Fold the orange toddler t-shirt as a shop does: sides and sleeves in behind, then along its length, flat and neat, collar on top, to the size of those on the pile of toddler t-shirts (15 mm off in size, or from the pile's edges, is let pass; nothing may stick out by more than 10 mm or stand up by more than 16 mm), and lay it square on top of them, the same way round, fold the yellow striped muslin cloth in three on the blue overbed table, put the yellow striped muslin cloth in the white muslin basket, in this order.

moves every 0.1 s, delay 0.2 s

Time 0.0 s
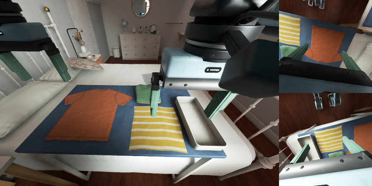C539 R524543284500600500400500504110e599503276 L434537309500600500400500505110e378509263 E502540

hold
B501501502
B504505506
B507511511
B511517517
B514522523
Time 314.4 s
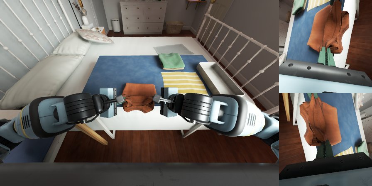C551 R518594318458569559500435576004e614576274 L482594317542570558499564424004e388580270 E500552

R500482506485500500500 L501482506486500500500
R500484506484500501500 L500483507484500500500
R500485506485500501500 L500484507484500500500e509482516
R500487507486500500500 L500487506486500499500
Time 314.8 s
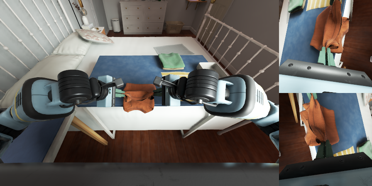C551 R518586320458579545501451587004e611569280 L482586319542579545500550413004e392573278 E500552

R499489507487500500500 L501489506487500500500
R499492506489500500500 L500492506489500500500
R500494505491500501500 L500493506492500500500
R500497503 L500497503495500500500
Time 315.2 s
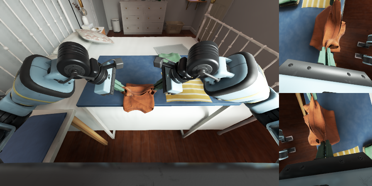C551 R518581323458586528501470595004e607565285 L483581322542587527500530405004e395568283 E500552

hold
hold
hold
hold
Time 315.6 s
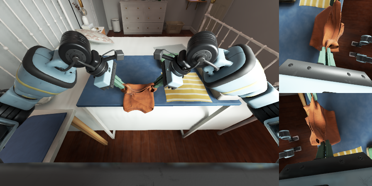C551 R518580324458588523501475597004e606564286 L482580323542588522500524403004e396567284 E500552

L500500500
hold
B505500500
B515500500
B528500500
B541500500
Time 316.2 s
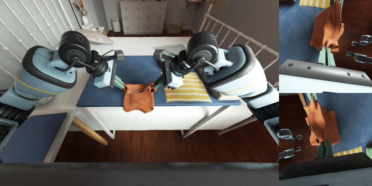C551 R518580325458588523501475597004e606564288 L482580324542588522500525403004e396567286 E500552

R500501503499499500500 B552500500
B559500500
B561500500
B559500500
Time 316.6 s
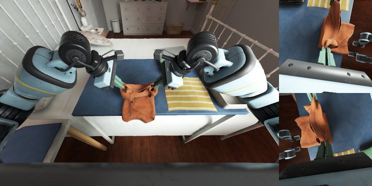C551 R518580324457588523500475597004e606564289 L482580323542588522500525403004e396567288 E500552

R500500499 B554500500
B546500500
B535500500
B522500500
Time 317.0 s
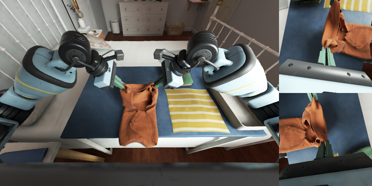C551 R518580324457588522500476597004e606564287 L482580323542588522500524403004e396567286 E500552

hold
hold
B500500500
hold
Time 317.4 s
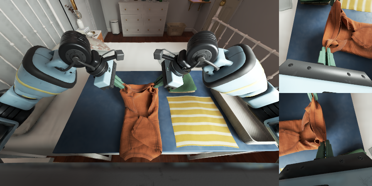C551 R518580324457588522500476597004e606564285 L482580323542588522500524403004e397567283 E500552

hold
hold
hold
hold
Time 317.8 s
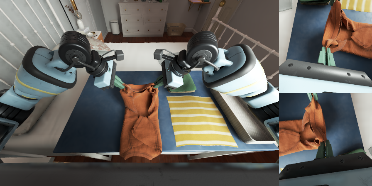C551 R518580324457588522500476597004e606564285 L482580323542588522500524403004e396567283 E500552

hold
hold
hold
R500502503496500500500 L500502503496500500500
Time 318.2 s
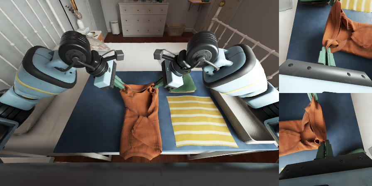C551 R518580324457588522500476597004e606564286 L482580323542588522500524403004e396567284 E500552

R500505506493500500500 L500504507493500500500
R500507509491500500500 L500506510491500500500
R500508510489500500500 L500508511489500500500
R501509511487500500500 L500509512488500500500
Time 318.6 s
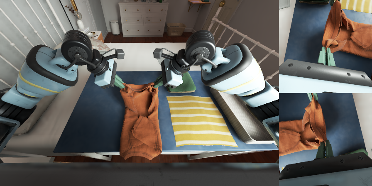C551 R518581326458589516500482598004e604564287 L482581325542589516500518402004e399567285 E500552

R501510512487500500500 L500510513487500500500
R500512512486500500500 L500511513486500499500
R500514512485500500500 L500513514485500500500
R500515512485500501500 L500514514485500500500
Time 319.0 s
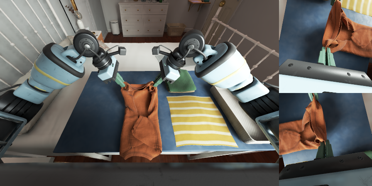C551 R518585331458591499501501600004e598564290 L482586331542591499500499400004e404567288 E500552

R501515512485500501500 L500515513485500500500
R501516511486500500500 L500516511486500500500
R500516510487500500500 L501516511486500500500
R500516509487500500500 L501516510487500500500
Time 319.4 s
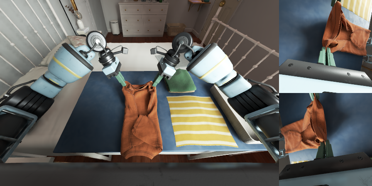C551 R518592336457588478500524597004e590565293 L482592336542588478499476403004e413566292 E500552

R501516508488500500500 L500516510488500500500
R500515507490500500500 L500515509490499500500
R500515508491500500500 L500514508492499500500
R499513507493500500500 L500512508493500500500
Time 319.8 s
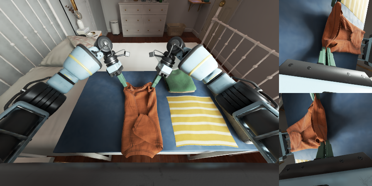C551 R519599340457582462500542591004e580564296 L482599341542582461499457410004e424565295 E500552

R500511505495500500500 L500510506495500500500
R500506503 L501506503497500501500
hold
R500500500500500499500
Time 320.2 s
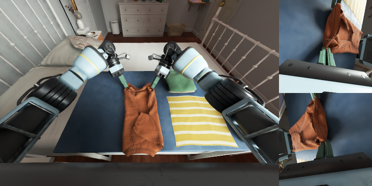C551 R519604343457578454500551586004e572563297 L482604344543578454500449414004e432562297 E500552

hold
hold
hold
hold
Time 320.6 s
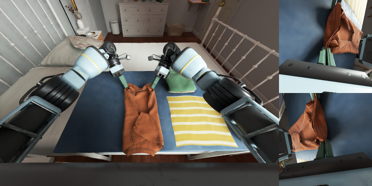C551 R519604343458578454501551586004e572563297 L482604344542578453500449414004e433562297 E500552

R500499503503500501520 L500499503504500499520
R500498506507500501500 L500499506507500499500
R500498507509500500500 L499498507509500500500
R500498508510500500500 L500498507510500500500
R501499510510500500500 L499499509510500500500
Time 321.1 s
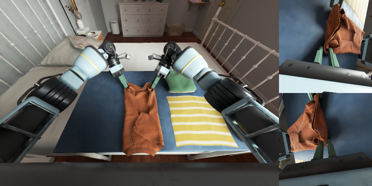C551 R519604345457581459500545589024e575563297 L482604345542581459500455411024e429562297 E500552

R501499511510500500500 L500500510510500500500
R501499512510500500500 L499499511511500500500
R501499512511500500500 L499499511511500500500
R501497511511500500500 L499498511510500500500
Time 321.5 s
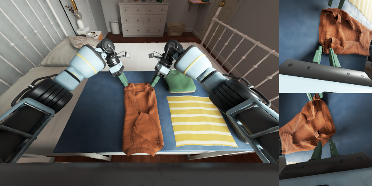C551 R519603349457586472500531595024e579563296 L482603349542586472499469405024e425563296 E500552

R502496511510501500500 L499496510510500499500
R501493510509501500500 L499492509510500499500
R500489508509500500500 L499489507509500500500
R500486504506500500500 L500487504
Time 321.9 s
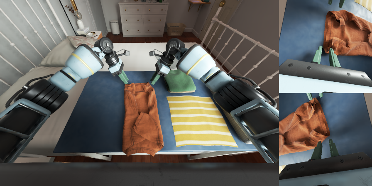C551 R519602354457589486500516599024e582563296 L482602354543589486499484401024e420563295 E500552

R500485501 L501486501502499500500
R500484499 L501484499
R499483498 L500483498
R498482496 L501483497
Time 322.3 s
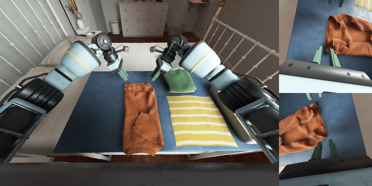C551 R519596355457590492500509600024e584560296 L482596355543590492500491400024e419561295 E500552

R498484496 L502484496
R499491498 L501490497
R500497499
hold
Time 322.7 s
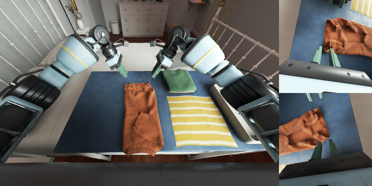C551 R519589354457590492500509600024e584558297 L482589354543590492500491400024e418558296 E500552

hold
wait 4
R500500499
hold
R500500500
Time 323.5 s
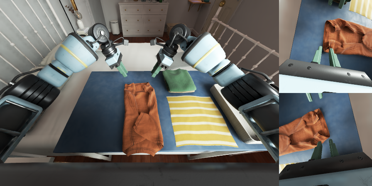C551 R519589354457590492500509600024e585558296 L482589354543590492500491400024e418559295 E500552

hold
L502501500499501500510
L504503499497501500500
L506504498495500500500
L506506498494499501500
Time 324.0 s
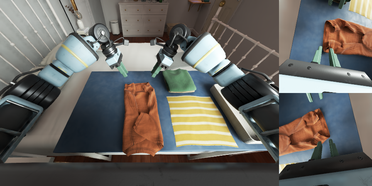C551 R519589354457590492500509600024e585558296 L483589354543590490499489401034e420558296 E500552

L507507498493500501500
L507508498492500500500
L507508497492500500500
L507509497491500500500
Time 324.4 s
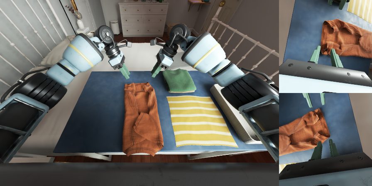C551 R519589354457590492500509600024e585558296 L486592353542588480500478402034e426558297 E500552

L506510497491500500500
L506511496491500500500
L505511496492500500500
L505512496492500500500
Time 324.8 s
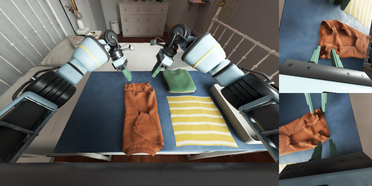C551 R519589354457590492500509600024e585558296 L489597351542585468500465406034e434557298 E500552

L504512496492500500500
L503511495493500500500
L501508492496500500500
L500505488
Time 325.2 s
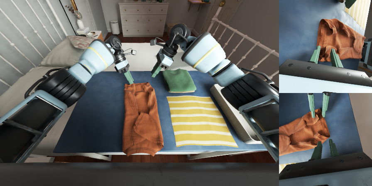C551 R519589354457590492500509600024e585558296 L490602349542581459500455411034e444555299 E500552

L498503486500500501500
L499501486
L500500490
hold
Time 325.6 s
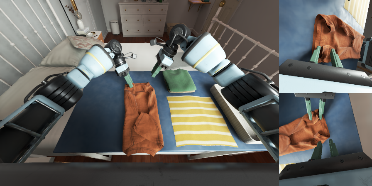C551 R519589354457590492500509600024e585558296 L490603344542581458500454411034e435562297 E500552

L500500499
hold
hold
hold
hold
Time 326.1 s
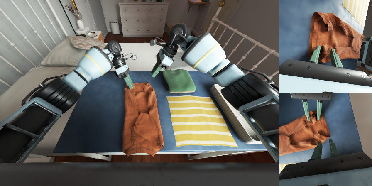C551 R519589354457590492500509600024e585558296 L490603343542580458500454411034e433563297 E500552

L500500501499500500497
L500500502
L500501502500500499497
L500501502
L500501502500500500497
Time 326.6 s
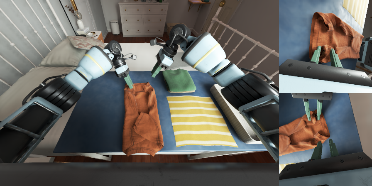C551 R519589354457590492500509600024e585558296 L490604343542580457500453412028e434563297 E500552

L501501502
L500501502500500500497
L500501503
L500501503500500500497
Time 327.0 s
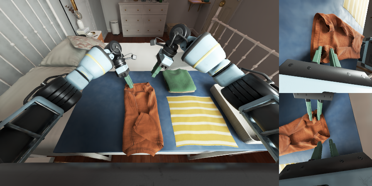C551 R519589354457590492500509600024e585558296 L490604344542580457499453412022e435562297 E500552

L500501502
L500501502500500500497
L500501502
L500501502500500500497
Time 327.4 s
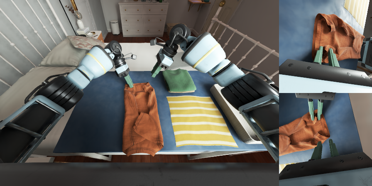C551 R519589354457590492500509600024e585558296 L490604345542580457499453412016e437561298 E500552

L500500503
L500500503500500500497
L500501502
L500501501500500500497
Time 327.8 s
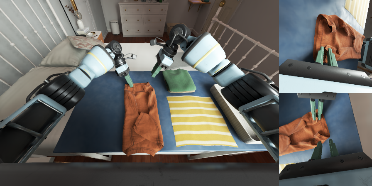C551 R519589354457590492500509600024e585558296 L490605346543580457499453412010e439560298 E500552

hold
L500500500500500500497
hold
hold
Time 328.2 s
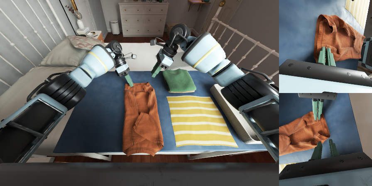C551 R519589354457590492500509600024e585558296 L490605347543580457499453412002e440559298 E500552

hold
L500497500
L501494501500500501507
L502493502
L502494502
L501496503501500500500
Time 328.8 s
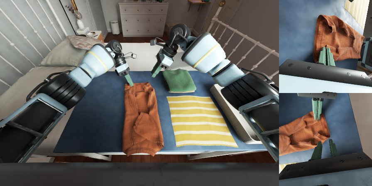C551 R519589354457590492500509600024e585558296 L491603347542580457500453412003e441558298 E500552

L502498504
L502500505502500500500
L502500506
L501500506502500500500
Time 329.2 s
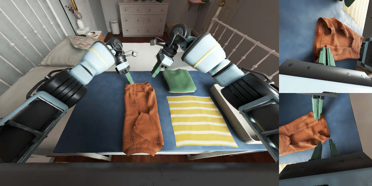C551 R519589354457590492500509600024e585558296 L491602348542580458500454411003e443556298 E500552

L502500505
L500501503501500500500
hold
L500500501
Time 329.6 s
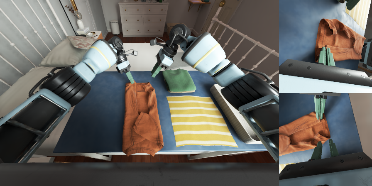C551 R519589354457590492500509600024e585558296 L492602350542581460500456410003e448553299 E500552

hold
hold
hold
L499502501502500500500
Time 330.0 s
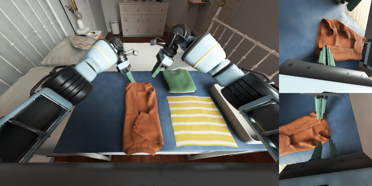C551 R519589354457590492500509600024e585558296 L492602351542582460500456410003e448552299 E500552

L499504501503500500500
L499505501504500500500
L499505501505500500500
L499505501506500500500
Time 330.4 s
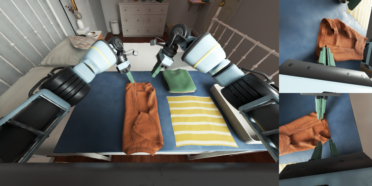C551 R519589354457590492500509600024e585558296 L492603351542583462499459409003e443556298 E500552

L499505501504499500500
L500503501502499499500
hold
L500500500
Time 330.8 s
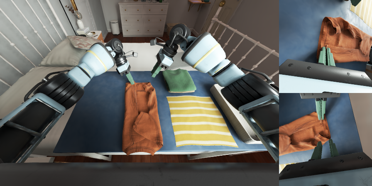C551 R519589354457590492500509600024e585558296 L492605351542585468500465406003e438559298 E500552

hold
R500500500500500500510 L500500500501500501521
L500499503504500501500
L500499507508500500500
L500499509510500500500
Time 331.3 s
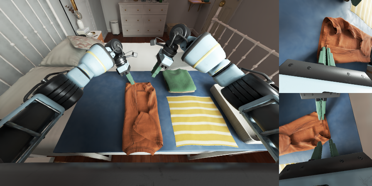C551 R519589354457590492500509600033e585558296 L492605352542586470500467406015e436560298 E500552

L499499510510500500500
L499499512510500500500
R500501499 L499500513511500500500
R500501499500499500500 L497497511509500500500
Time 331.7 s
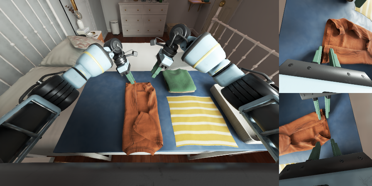C551 R519589354457590492500509600034e585558296 L491604356542589482500481402024e432561297 E500552

R500502499500498499500 L495494509507500500500
R499502498499498499500 L491489508505500500500
R497503498499497499500 L488486506504500500500
R496505497499495499500 L487485502502500499500
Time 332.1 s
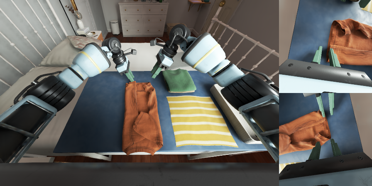C551 R519589353458590491499509600034e584558297 L490602360542591494500493400024e428560297 E500552

R495506495498492498500 L486487498
R492507493497490496500 L485488494498500499500
R491508491498490496500 L484488492497500498500
R490510490498489496500 L483490490
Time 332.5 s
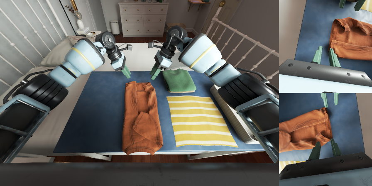C551 R517591351461591485490512599034e579557298 L484596361543590496500495400024e422559296 E500552

R490511491497489496500 L484492490498500499500
R489511494497488495500 L486494491498500499500
R490512497498487495500 L488495493499500498500
R491512498499487495500 L488496494e490505496
